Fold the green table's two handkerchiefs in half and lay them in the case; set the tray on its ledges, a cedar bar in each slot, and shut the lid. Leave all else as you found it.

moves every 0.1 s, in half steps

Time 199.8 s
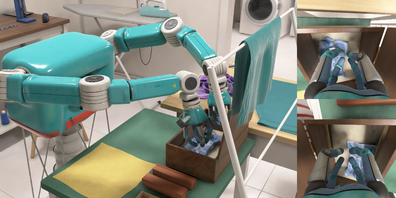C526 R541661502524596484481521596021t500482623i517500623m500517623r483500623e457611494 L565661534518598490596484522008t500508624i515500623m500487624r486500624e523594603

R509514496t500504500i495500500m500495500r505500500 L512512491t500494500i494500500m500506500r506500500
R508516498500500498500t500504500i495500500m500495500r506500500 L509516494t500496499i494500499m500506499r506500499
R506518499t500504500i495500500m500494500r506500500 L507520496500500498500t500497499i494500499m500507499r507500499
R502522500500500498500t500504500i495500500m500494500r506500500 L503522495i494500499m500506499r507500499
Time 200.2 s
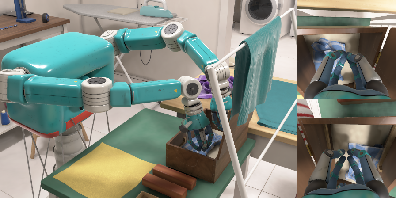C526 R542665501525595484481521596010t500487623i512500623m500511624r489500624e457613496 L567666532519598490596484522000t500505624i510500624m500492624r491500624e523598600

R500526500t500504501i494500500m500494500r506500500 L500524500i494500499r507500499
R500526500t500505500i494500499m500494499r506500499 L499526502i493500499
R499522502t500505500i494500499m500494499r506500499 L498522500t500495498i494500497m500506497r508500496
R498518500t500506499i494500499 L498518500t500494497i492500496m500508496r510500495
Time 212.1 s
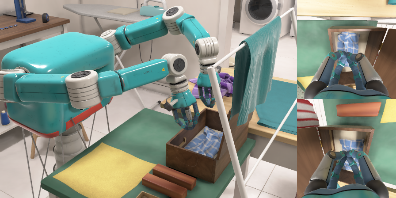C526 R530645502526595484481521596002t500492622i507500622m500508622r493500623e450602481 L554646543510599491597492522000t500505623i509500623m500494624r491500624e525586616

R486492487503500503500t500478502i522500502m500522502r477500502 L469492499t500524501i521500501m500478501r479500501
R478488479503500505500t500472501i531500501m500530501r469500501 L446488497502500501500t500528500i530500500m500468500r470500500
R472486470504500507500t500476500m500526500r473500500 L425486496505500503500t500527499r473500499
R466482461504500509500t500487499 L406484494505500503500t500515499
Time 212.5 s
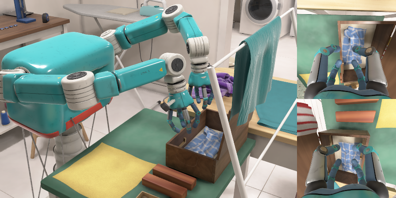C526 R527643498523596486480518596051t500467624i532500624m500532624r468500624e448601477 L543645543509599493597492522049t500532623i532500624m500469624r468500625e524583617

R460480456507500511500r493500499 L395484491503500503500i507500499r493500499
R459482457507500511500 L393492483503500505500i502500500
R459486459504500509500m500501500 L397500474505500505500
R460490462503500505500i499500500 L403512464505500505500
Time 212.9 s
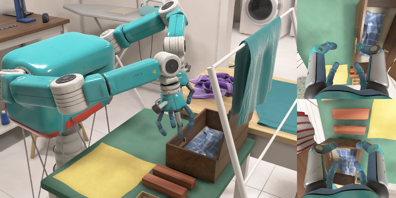C526 R518640488515598490479513597063t500462623i539500623m500539623r461500623e442601469 L521644539506600496598495521063t500539623i539500623m500462623r461500623e521578612

R461494466503500503500i499500500r501500500 L405520455t500499500i499500500
R463496468501500504500m500499500 L409528448501502504500m500501500r501500500
R464496470t500501500e470494470 L411530446501500504500
R464496470500500502500 L413530445501500504500
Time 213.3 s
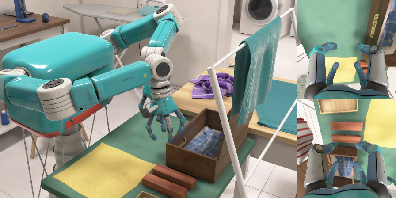C526 R510640481513599491479511597063t500462623i538500623m500538623r462500623e436600462 L501650528504600498598497521062t500538623i538500624m500462623r462500624e515580597

R462496470 L410532444501500504500
R466498471502500501500 L413536445503500503500
R472498476 L422538449
R477496483500500502500 L429546453500500502500
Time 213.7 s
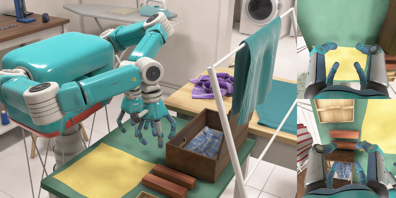C526 R503640475512599493479510597062t500462623i538500623m500538623r462500623e429601456 L483658516501600500598499521062t500538623i538500623m500462623r462500624e505585581

R485496487 L441552459499500502500
R493498496 L457556467e476554459
R496498499 L470556477500500502500e491568471
R498496500 L480550486e500566482
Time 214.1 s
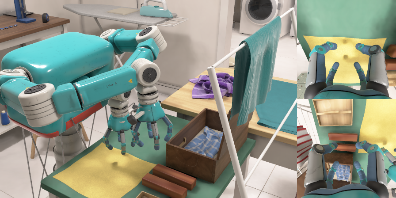C526 R501640473512599493479510597062t500462623i538500623m500538623r462500623e427601455 L472670508500600500598500521062t500538623i538500623m500462623r462500624e499597572

L488538493e503550489
L495524497e501528496
L498512500e502514500
L500504502
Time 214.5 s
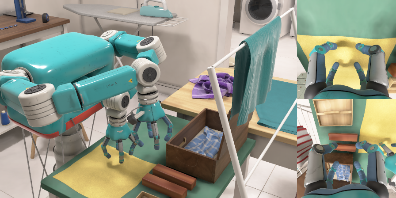C526 R501640473512599492479510597062t500462623i538500623m500538623r462500623e427601455 L471677507500600500598500521062t500538623i538500623m500462623r462500624e499604571

L498500500
hold
hold
L500498502
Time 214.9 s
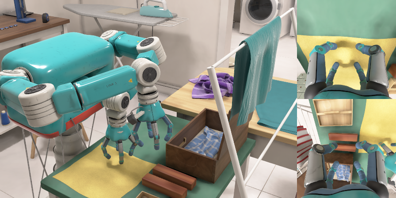C526 R501640473512599492479510597062t500462623i538500623m500538623r462500623e427601455 L471677507500600500598500521062t500538623i538500623m500462623r462500624e499604570

L500504502
L498510500
L498512500
L498512500
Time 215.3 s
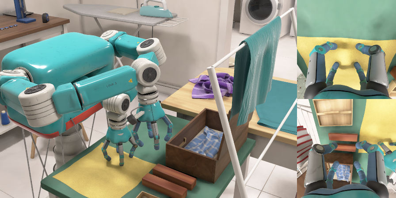C526 R501640473512599492479510597062t500462623i538500623m500538623r462500623e427601455 L471679507500600500598500521062t500538623i538500623m500462623r462500624e499605570

L498508500
L499508502
L498508500500500500500i499500500
L498506500
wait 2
L499506502i498500500
L502504508
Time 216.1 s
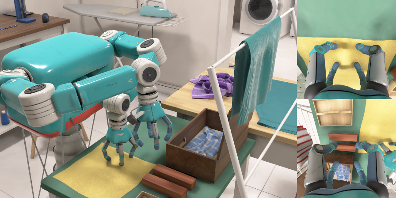C526 R501640473512599492479510597062t500462623i538500623m500538623r462500623e427601455 L471679507499600500598501521062t500538623i539500623m500462623r462500623e499606570

L508504515
L514504525r501500500
L523504536
L529504544
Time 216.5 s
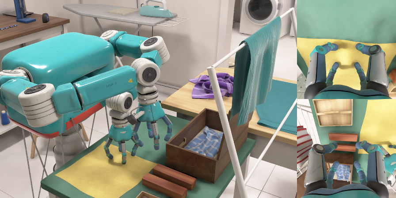C526 R501640473512599492479510597062t500462623i538500623m500538623r462500623e427601455 L474679511499600499598501521063t500538623i535500623m500461623r461500623e504604574

L533506552i502500501r503500500
L537506557502498500500i503500501
L539506560i504500501
L539506560i505500500r503500499
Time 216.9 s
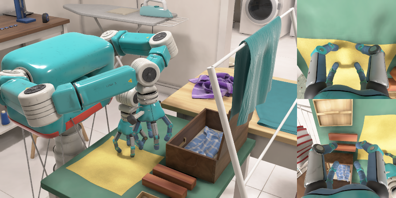C526 R501640473512599492479510597062t500462623i538500623m500538623r462500623e427601455 L480679520499600499598502522063t500537623i534500623m500461623r461500623e512602583

L539506560i506500501m500502499
L540506562i507500501
L538506563m500504499r500500501
L537506561502498500500t500502500i507500501
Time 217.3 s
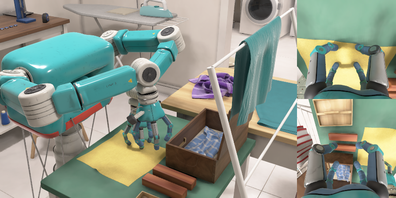C526 R501640473512599493479510597062t500462623i538500623m500538623r462500623e427601455 L488680534499600499598501522060t500536623i535500622m500462622r464500623e520599593

L537506559t500503501i508500502m500500501r499500501
L539506560
L537506557t500500501i508500502r502500500
L530506548t500499500
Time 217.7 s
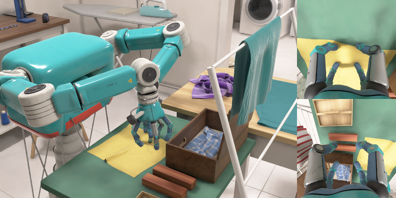C526 R501640473512599493479510597062t500462623i538500623m500538623r462500623e427601455 L496679544499600499597501523063t500539624i535500623m500462623r460500623e525598605

L524506541r503500500
L518506533i510500501
L512506524502498500500
hold
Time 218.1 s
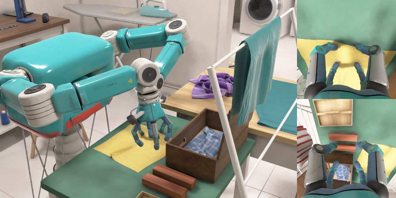C526 R501640473512599492479510597062t500462623i538500623m500538623r462500623e427601455 L499679550499600499597501523062t500538624i536500623m500462623r461500623e528597611

L504506509i510500501r503500499
Li509500501
hold
Lm500502499r500500501
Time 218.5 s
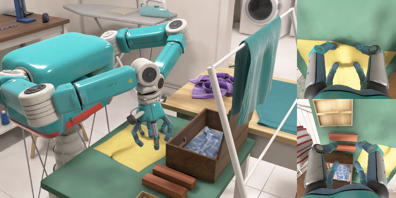C526 R501640473512599492479510597062t500462623i538500623m500538623r462500623e427601455 L500680550499600499597501524063t500538623i539500623m500461623r463500623e528597611

R499498504 Lr499500501
R493500512 L499502506
R486504526502500501500 L499496506m500501500r499500500
R474510544503502503500 L498488507i506500501r499500500
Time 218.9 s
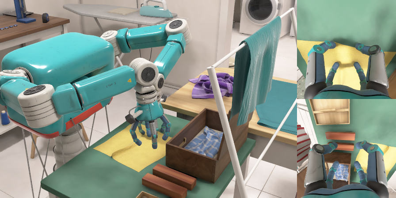C526 R500641476511599493479509597062t500462623i538500623m500538623r462500623e427601454 L500679551499600500597501524061t500538623i542500624m500463622r463500623e528597611

R461516559503500505500e493498496 L495480505i503500501m500500501
R450522574503500505500e495504495 L493472506501502498500i495500500
R446526581503500505500e500508498 L491470506i493500499
R443530586503500505500 L487470507
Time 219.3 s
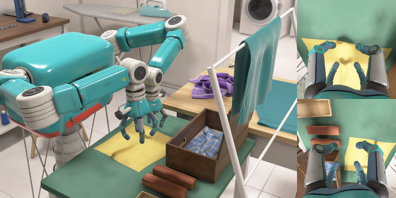C526 R488647493507600495479506598062t500462623i538500623m500538623r462500623e426602454 L499674552500600501597500523061t500538623i540500624m500463623r462500623e527594612

R440534585504500507500 L486474512500502500500i496500499
R441532580503500505500 L484474512
R439534579503500505500 L477476516501502498500
R436538573505500505500 L470482520
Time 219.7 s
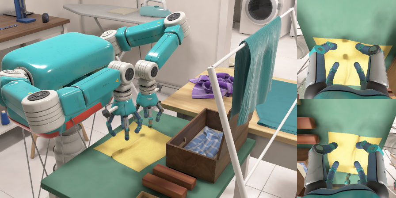C526 R477654508503600497479503598062t500462623i538500623m500538623r462500623e428606455 L495669555501600501598499521061t500538623i538500623m500463623r462500623e526590614

R435542569505500505500 L466488521
R437544561503500505500 L463496524
R442546551 L461508526500500502500
R454550538502500501500 L464520523
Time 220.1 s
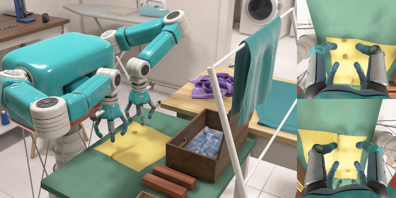C526 R462665523500600500479500598062t500462623i538500623m500538623r462500623e431611456 L487670560500600501598499521061t500538623i538500623m500463623r462500623e526589613

R469548526502500501500 L471526517
R481542515 L482528511
R490534509 L491526506
R497522503 L495518505
